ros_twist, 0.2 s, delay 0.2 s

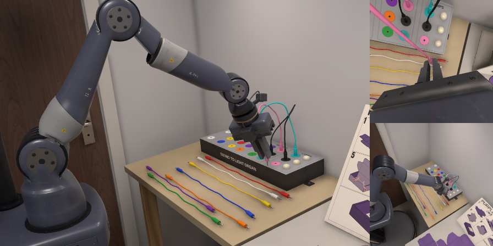R 630 -78 115, 38 -1 -93, 57 -79 24, 10. Base. Camera 61 -956 554, 34 89 -30, 91 -39 -11

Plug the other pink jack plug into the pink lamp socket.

twist: {linear: {x: 0.056, y: 0.035, z: 0.032}, angular: {x: 0.73, y: -0.46, z: -0.38}}
gripper: {position: 0.000}
cmd_vel: {linear: {x: 0.000, y: 0.000}, angular: {z: 0.00}}
